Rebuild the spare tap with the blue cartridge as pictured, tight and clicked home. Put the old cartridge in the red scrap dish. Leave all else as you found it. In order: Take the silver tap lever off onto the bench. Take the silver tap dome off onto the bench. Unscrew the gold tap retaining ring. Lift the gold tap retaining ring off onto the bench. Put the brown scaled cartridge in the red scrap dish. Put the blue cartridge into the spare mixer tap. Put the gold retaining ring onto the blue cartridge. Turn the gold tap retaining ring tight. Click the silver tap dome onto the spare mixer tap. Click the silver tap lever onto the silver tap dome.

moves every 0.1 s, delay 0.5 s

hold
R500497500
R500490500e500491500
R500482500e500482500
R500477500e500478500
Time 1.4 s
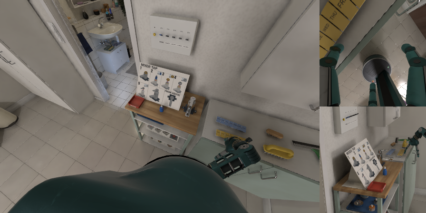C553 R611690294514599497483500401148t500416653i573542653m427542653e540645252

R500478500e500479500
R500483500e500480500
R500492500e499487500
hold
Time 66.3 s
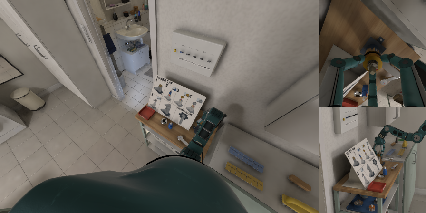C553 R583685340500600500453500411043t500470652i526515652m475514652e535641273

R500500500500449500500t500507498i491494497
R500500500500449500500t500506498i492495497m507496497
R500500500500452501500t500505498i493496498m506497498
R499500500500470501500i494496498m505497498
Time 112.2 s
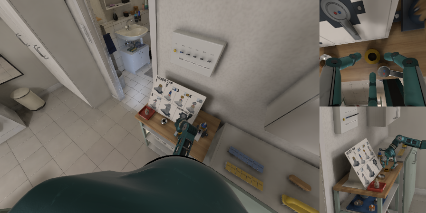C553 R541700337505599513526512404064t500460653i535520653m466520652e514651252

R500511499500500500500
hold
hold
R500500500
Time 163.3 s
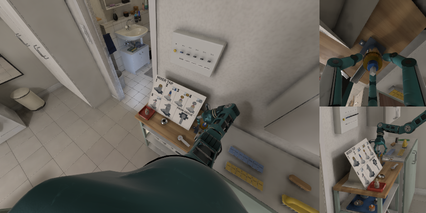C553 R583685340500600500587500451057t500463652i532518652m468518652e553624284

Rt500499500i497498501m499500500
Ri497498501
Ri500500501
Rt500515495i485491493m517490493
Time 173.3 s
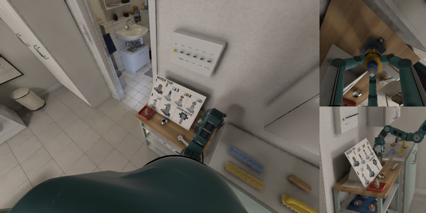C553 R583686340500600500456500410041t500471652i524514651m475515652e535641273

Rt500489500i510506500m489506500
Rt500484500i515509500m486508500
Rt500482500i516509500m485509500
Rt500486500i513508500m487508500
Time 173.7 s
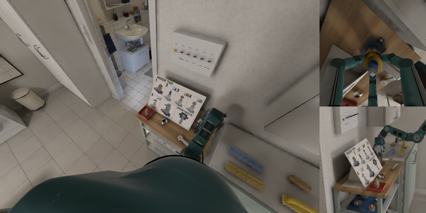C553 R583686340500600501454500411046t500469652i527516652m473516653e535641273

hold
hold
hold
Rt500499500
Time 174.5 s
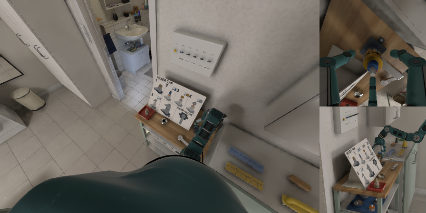C553 R583686340500600501453500412097t500443652i549528652m451528652e535641273

R500491500
R500485499
R500475500
R499469500
R495476500504498499500
R489489500508496498500
R483498501512494497500
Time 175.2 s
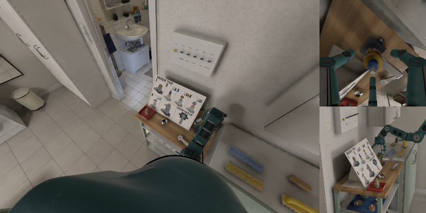C553 R583684340500600501453501412097t500443652i549528652m451528652e535640273

R479502501515492497500
R477504501515491496500
R477506501515491495500
R476507502515491494500
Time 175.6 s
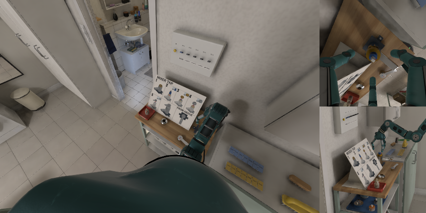C553 R582673340501600503454503411097t500443652i549528652m451529652e535640274

R475508502514491494500
R472508502513490493500
R470508503513489492500
R467509503511488492500
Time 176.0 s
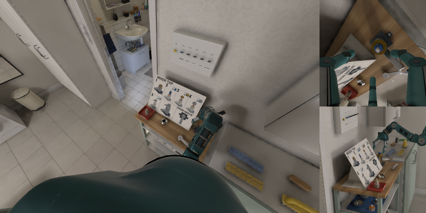C553 R574673341505597523465524409097t500443652i549528652m451529652e528647263

R464511504508487491500
R461512505504486491500
R459512505501485491500
R458512506499485491500
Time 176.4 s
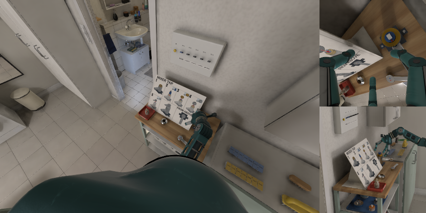C553 R563676343509589544481545413097t500443652i549528652m451529652e517651251

R457512506499484492500
R457512506499483492500
R458512505499483493500
R459511505500484494500
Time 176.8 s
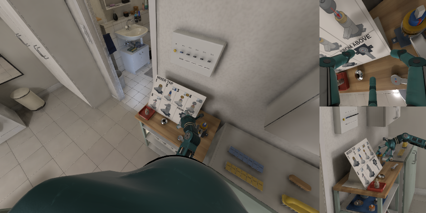C553 R547680345511582556505556417097t500443652i549528652m451529652e510653241

R463510505501485495500
R473507504501489497500
R483504502500493499500
R492502501
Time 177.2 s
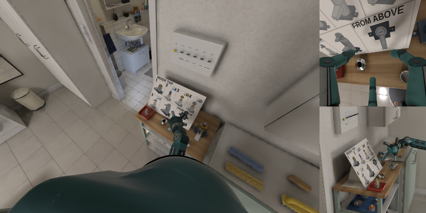C553 R529685347509581557531552421097t500443652i549528652m451529652e508653238

R498501500500499500500
hold
hold
hold
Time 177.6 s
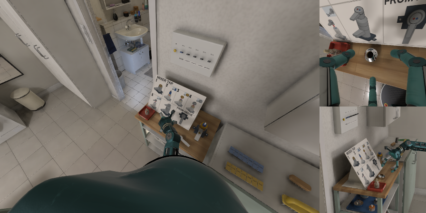C553 R513690349503581559551549430097t500443652i549528652m451529652e508653238

hold
hold
R500501502498500500500t500506500i495497500m505497500
R500502504495500500500t500512500i490494500m510494500
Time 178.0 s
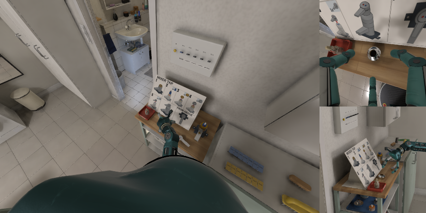C553 R511690349502581559554549431097t500443652i549528652m451529652e508653238

R500503508491499500500t500507500i494497500m506497500
R500505510487499501500t500509499i488493499m512493499
R501506512484500501500t500501500i498499500m502499500
R501507513483500500500t500505500i494496500m506496499
R501508513483500500500t500500501i501501501m499500501
R500508512482499500500m499500500
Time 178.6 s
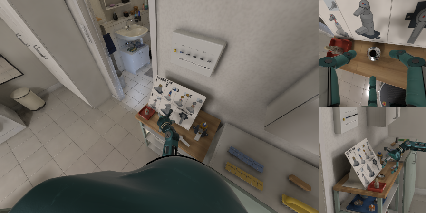C553 R511691350502583556554547430087t500449652i545526652m455526652e508653240

R500508512482499500500
R501509511483500501500
R501508508485500501500
R500509505488499500500
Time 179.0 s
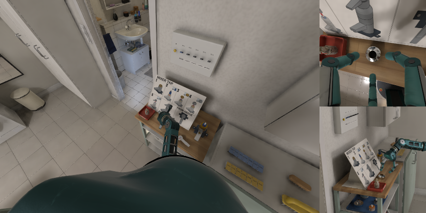C553 R511694354501593537554531422071t500455652i538522652m462522652e510651254

R500514502
R500519500498500500500
R500517499
R500512500
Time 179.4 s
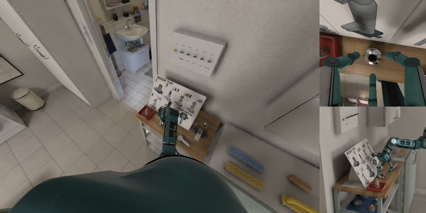C553 R512698359500599511554509417072t500455653i538522653m462522652e512646272

R500507500501500500500
hold
hold
hold
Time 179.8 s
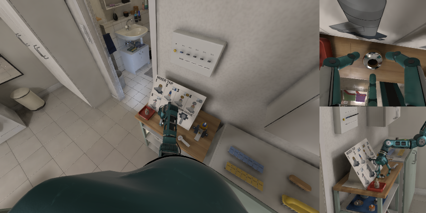C553 R512704360500600499555499416072t500455653i538522653m462522652e513642280

hold
hold
hold
Rt500505500i495497500m504498500
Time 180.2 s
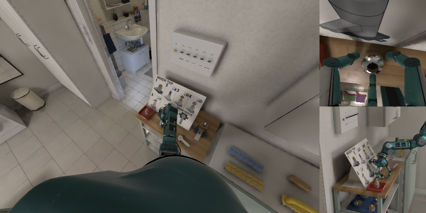C553 R512707360500600500555500416072t500455653i538522653m462522652e513642280

hold
Rt500505500m504498500
Rt500506500i495497500m504498500
Rt500506500i495497500m504498500
Rt500506500i495497500m504498500
Rt500506500i495497500m504498500
Rt500500499i500500499m504498500
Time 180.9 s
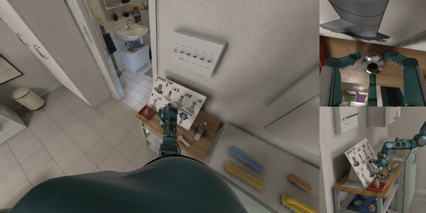C553 R512707360500600500555500416064t500459653i534520653m464521652e513642280

Rt500500499i500500499m504498500
Rt500510497i489494496m508495497
Rt500524492i472484488m523486490
Rt500535484i460477475m537479477
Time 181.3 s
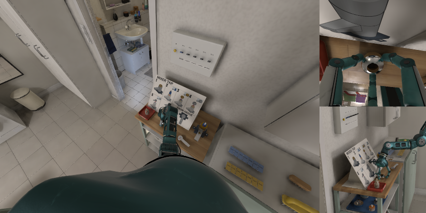C553 R512707360500600500555500416054t500466653i530517653m469518652e513642280

R500496500t500536481i457475471m540477473
R500489500m539478474
R506479499500499500500
R516468496500497500500t500535482
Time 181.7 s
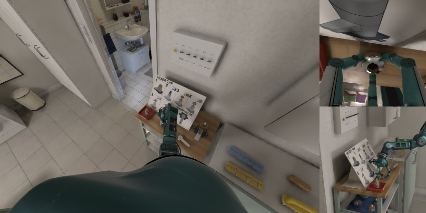C553 R512707360500600500555500416050t500467652i529517652m471517652e513642280

R528465492
R539470489
R546476487
R550479487499501500500
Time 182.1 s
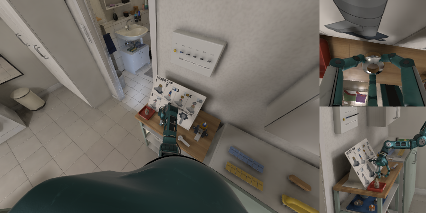C553 R512704360500600500555500417048t500468652i529516652m472516651e513642279

R550481487499502500500
R549482487
R549482487500502500500
R550482486
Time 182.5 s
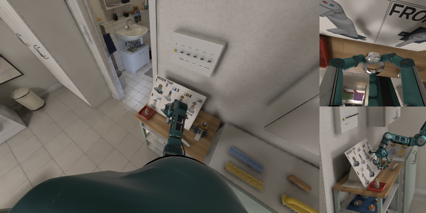C553 R525691356500600501557501418048t500468652i529516652m472516651e517642278

R550482486499502500500
R550482487
R549483487500501499500
R546486487
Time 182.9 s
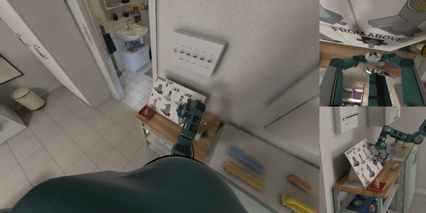C553 R547682350500600500555500417048t500468652i529516652m472516651e527641278

R537491489i458475471
R525498493i458475471
R512503497i458474471
R504502499i459474471
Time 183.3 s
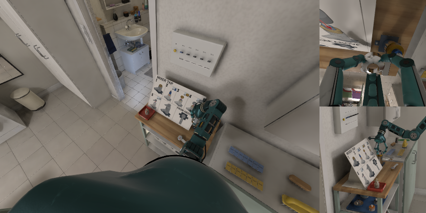C553 R569675344499600500553500415048t500468652i529516652m472516651e538636279

Ri459474471
Ri459474471
Ri459474472
R500501500i459474472
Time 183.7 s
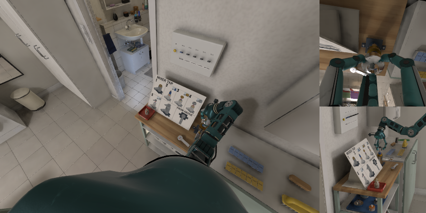C553 R583672340500600500553500415048t500468652i529516652m472516651e547631279

R499503500i459474471
R499506500i459474471
R499508500i459474472
R500512500i459474472
R500518500i459474472
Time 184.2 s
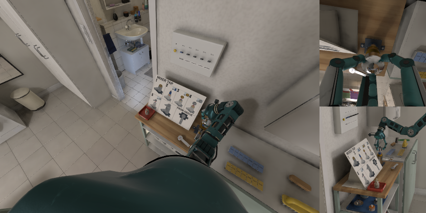C553 R583672340500600500553500415048t500468652i529516652m472516651e548631279

R500522500i459474472m539479474
R500521500i459474472m539479474
R500517500i459474471m539479474
R500512500i459474471m539479474
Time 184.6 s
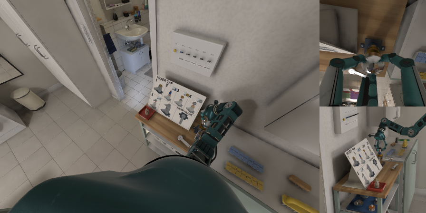C553 R583675340500600500553500415048t500468652i529517652m472516651e547631279

R500507500i459474471m539479474
R500502500i459474472m539479474
Ri459474472m539479474
Ri459474471m539479474
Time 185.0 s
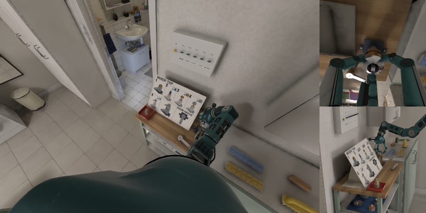C553 R583683340500600500553500415048t500468652i529517652m472516651e546632278

Ri459474471m539479474
R500503500i459473472m539479474
R500505500i459473472m539479474
R500507500i459473472m539479475
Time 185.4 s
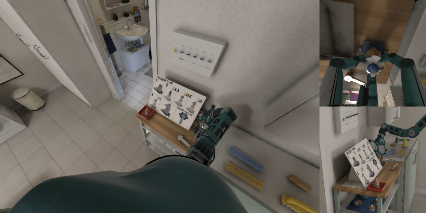C553 R583686340500600500553500415048t500468652i529517652m472516651e546633278

R500510500i459473472m539479475
R500512500i459473472m539479475
R500514500
R500514500
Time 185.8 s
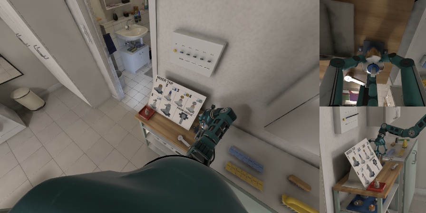C553 R583686340500600501553500415048t500468652i529517652m472516651e546633278

hold
hold
hold
R500508501
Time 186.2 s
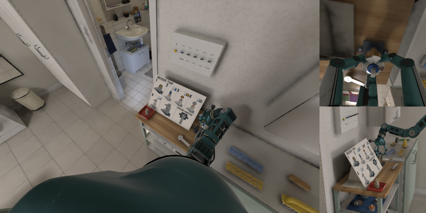C553 R584687341501600501553501415048t500469652i529517652m472516651e547633279

R500503500
R500501501
R500499501
R500498500
R500497501
hold
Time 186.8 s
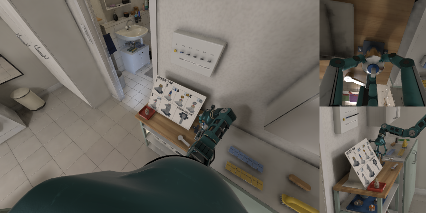C553 R583687341501600501553501415048t500469652i529517652m473516651e547633279

hold
R500498500t500519493i476486489m522487490
R500499500t500499500i499500500m501500500
Ri501500500m499500500
Rt500499500i501501500m499500500
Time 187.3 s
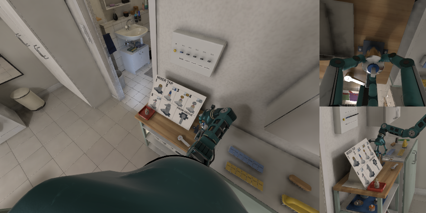C553 R583686340500600500553500415048t500469652i529517652m472516651e546633277

R500498501t500499500i501501500m499500500
R500495500t500498500i501501500m499501500
R500490500t500491500i507504500m493504500
R500485500t500487500i510506500m487508500
R500475500m490506500
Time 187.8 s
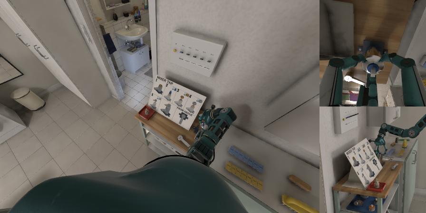C553 R583686340500600500553500415052t500466652i530517652m471517652e546633278

R499468499m495503500
R496476497504500498500
R491490495509499496500
R486500491513498494500
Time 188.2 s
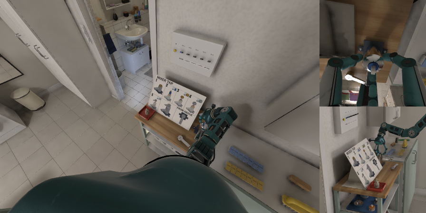C553 R583684340500600500553500415059t500462652i533519653m468519652e546633278

R483504489516498492500
R481506488516498492500
R480508488516497492500
R479510488516497491500
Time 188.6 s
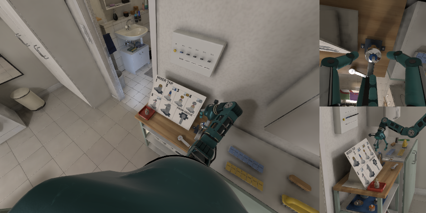C553 R582673340502600503553502415079t500452652i541524652m458524652e546633277

R476512486515497491500
R469514483512496491500
R463517480509494492500
R458519478504493495500
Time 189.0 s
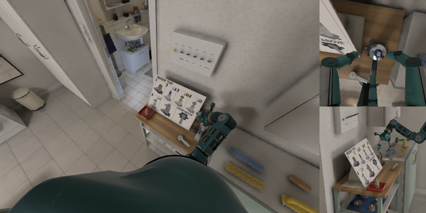C553 R576673336512596525556514419079t500452652i541524652m458524652e535644265

R456520477500492497500
R458519477498491498500
R462518479497491499500
R472513485498494499500
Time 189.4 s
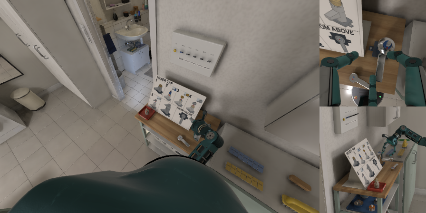C553 R565678331522586546563523426079t500452652i541524652m458524652e517652247

R482509491499496500500
R491504495
hold
hold
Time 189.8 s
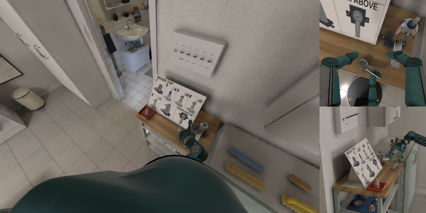C553 R547686321522583551573521434079t500452652i541524652m458524652e503652232

hold
hold
hold
hold
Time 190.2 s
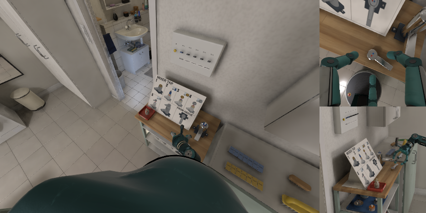C553 R538690316519584550577519439079t500452652i541524652m458524652e498651226

R501501502497499500500t500505500i495497500m505497500
R502503504494499501500t500511500i490494500m510495500
R503505508490499503500t500511500i490494500m510494500
R504506511486498505500t500509499i489493498m511494498
R505507513483498506500t500501500i499499500m501500500
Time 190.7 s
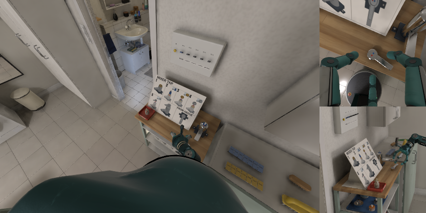C553 R538690316519584550577519439079t500452652i541524652m458524652e498651226

R505508513481498507500t500504499i495497499m505497499
R505509511481498507500t500500501i502501501m499501501
R504509510482498506500
R503509508485498506500
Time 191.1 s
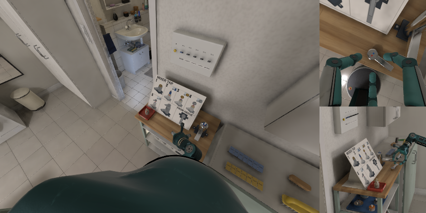C553 R539692318516590541577514438058t500463652i532519653m467519652e502652231

R502509506488498505500
R501516502493499503500
R500522500
R500520499
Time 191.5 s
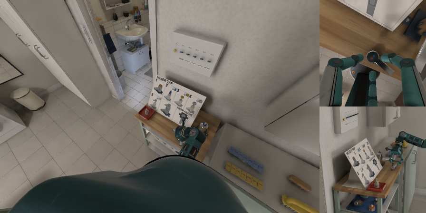C553 R540696322506599515578505438051t500465652i529517652m471517652e514652247

R500514500
R500508500
hold
hold
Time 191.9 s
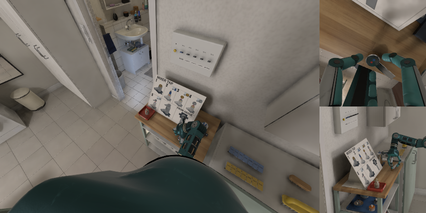C553 R541702324500600500580500440054t500465653i531518653m470518652e520650257

hold
hold
hold
hold
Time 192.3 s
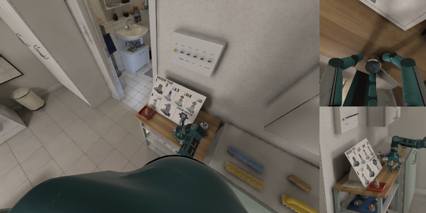C553 R541708324500600500580500440054t500465653i531518653m470518652e520650257

Rt500506500i495497500m504498500
hold
Rt500506500m504498500
Rt500506500i495497500m504498500
Rt500506500i495497500m504498500
Rt500506500i495497500m504498500
Rt500500499i500500499m504498500
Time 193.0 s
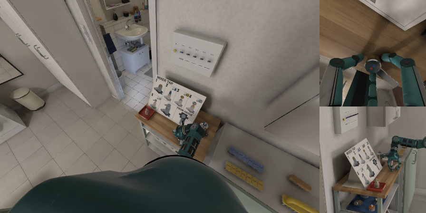C553 R541707324500600500580500439049t500468653i528516653m471517652e520650257

Ri500500499m501499500
Rt500515494i482490492m515491493
Rt500526488i470483483m527485484
R500496501t500527487i468482481m529483482
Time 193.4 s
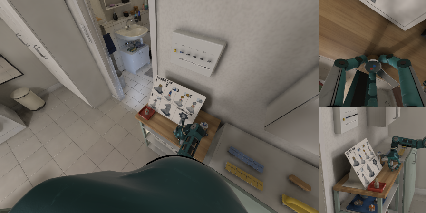C553 R541707324500600500580500439038t500474653i524514653m476514652e520650257

R500490501m529483482
R500484500500503500500
R501479500500508500500
R503474501500513500500t500528485i466480477m533481478
R506471502499516500500t500531483i463479473m536479474
